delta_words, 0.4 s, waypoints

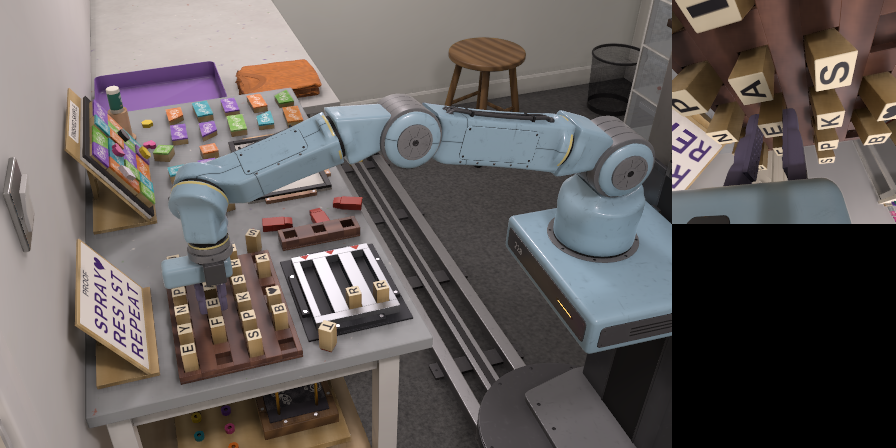R -211 762 857, 4 99 -13, 96 0 27, 20. Base. Camera 794, -2 58 81, 100 3 0

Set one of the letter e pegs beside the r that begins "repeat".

R right 4 up 47 away 1 tipaway 0 close 20 B500500500
